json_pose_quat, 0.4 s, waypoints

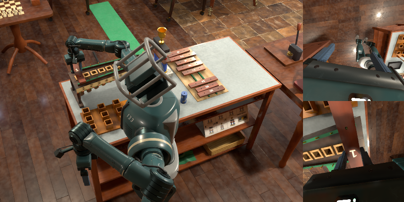R 430 -610 234, 0 1 -100, 93 36 0, 39. L 293 297 511, 0 0 -100, 0 -100 0, 110. Base. Camera 142 1002 1577, -8 -70 -71, -100 9 2
{"right": {"position": [0.430, -0.610, 0.234], "rotation": [0.002, -0.564, -0.826, -0.002], "gripper": 0.039}, "left": {"position": [0.293, 0.297, 0.511], "rotation": [0.000, -1.000, 0.001, 0.000], "gripper": 0.110}, "base": [0.000, 0.000, 0.000]}

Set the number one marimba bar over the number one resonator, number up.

{"right": {"position": [0.430, -0.610, 0.224], "rotation": [0.001, -0.558, -0.830, 0.001], "gripper": 0.031}, "left": {"position": [0.292, 0.297, 0.511]}}
